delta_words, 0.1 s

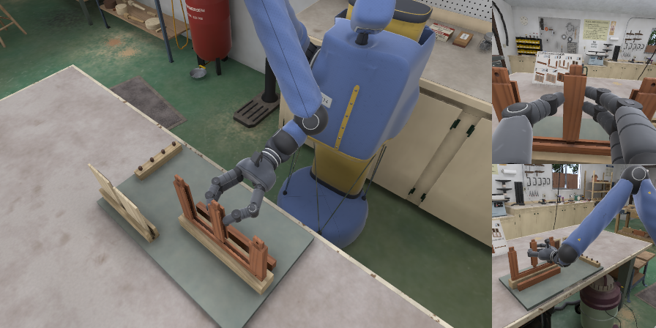R -80 671 411, -64 13 -75, -76 0 65, 30, tips 0 -27 176, 15 25 178, -15 25 178. Base. Camera 890, -2 77 64, 100 3 0

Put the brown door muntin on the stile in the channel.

R down 3 ccw 1 close 15t500525490i500481493m500480493 B500500500
